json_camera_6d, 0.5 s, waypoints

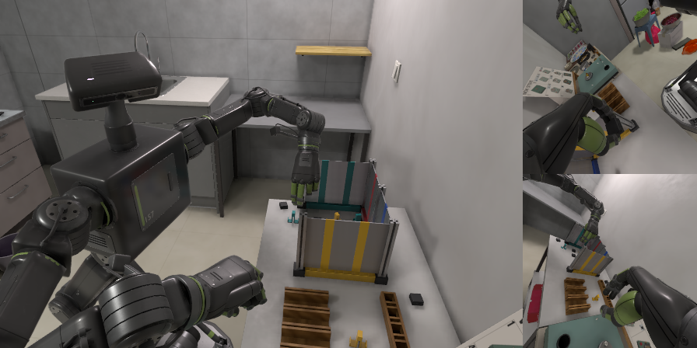R -35 209 548, 23 69 69, 63 -64 43, 17, tips 15 31 124, 24 63 125, 6 63 125, -10 40 66, -21 40 59. L 110 70 976, 2 85 52, 21 -51 83, 24, tips 15 -27 124, 23 -66 125, 7 -65 125, -10 -41 57, -21 -41 52. Base. Camera 793, 0 -87 -50
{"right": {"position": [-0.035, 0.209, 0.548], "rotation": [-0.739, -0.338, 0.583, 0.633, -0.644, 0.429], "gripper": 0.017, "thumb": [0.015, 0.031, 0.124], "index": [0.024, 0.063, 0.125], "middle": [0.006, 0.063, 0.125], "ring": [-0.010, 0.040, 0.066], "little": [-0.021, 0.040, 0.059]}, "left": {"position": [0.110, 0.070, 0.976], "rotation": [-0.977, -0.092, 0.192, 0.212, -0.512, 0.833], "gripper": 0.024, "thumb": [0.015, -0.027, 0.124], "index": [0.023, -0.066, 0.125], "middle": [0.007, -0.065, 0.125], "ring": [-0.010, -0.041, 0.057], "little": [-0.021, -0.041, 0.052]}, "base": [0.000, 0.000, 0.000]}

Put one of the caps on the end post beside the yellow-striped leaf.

{"right": {"position": [-0.035, 0.210, 0.547], "rotation": [-0.739, -0.338, 0.583, 0.633, -0.645, 0.429], "gripper": 0.018, "thumb": [0.015, 0.030, 0.124], "index": [0.024, 0.063, 0.125], "middle": [0.006, 0.063, 0.125], "ring": [-0.010, 0.040, 0.066], "little": [-0.021, 0.040, 0.060]}, "left": {"position": [0.115, 0.090, 0.917], "rotation": [-0.990, -0.066, 0.124, 0.140, -0.494, 0.858], "gripper": 0.009, "thumb": [0.020, -0.068, 0.104], "index": [0.021, -0.045, 0.117], "middle": [0.005, -0.043, 0.114], "ring": [-0.010, -0.043, 0.056], "little": [-0.022, -0.042, 0.051]}, "base": [0.000, 0.000, 0.000]}
